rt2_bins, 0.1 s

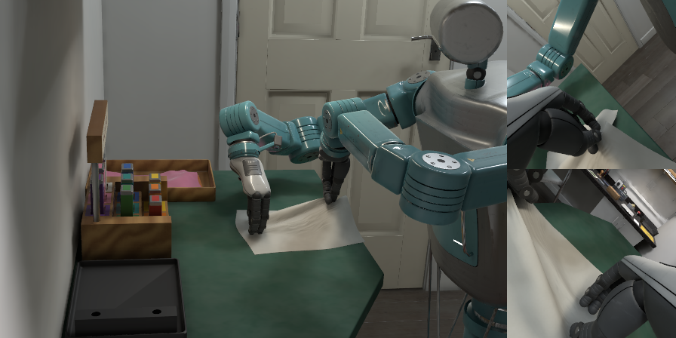R 580 -36 815, 0 2 -100, -1 100 2, 22, tips 15 19 124, 21 56 125, 4 56 125. L 425 -19 874, 0 0 -100, 12 99 0, 0, tips 17 -53 121, 22 -65 124, 5 -42 123. Base. Camera 945 1324 1416, -24 -92 -32, -97 24 4

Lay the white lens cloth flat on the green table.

0 128 128 128 128 128 128 202 128 128 128 128 127 128 128 128 128 128 128 128 128 128 128 255 128 128 128 128 128 128 128 128 128 128 128 128
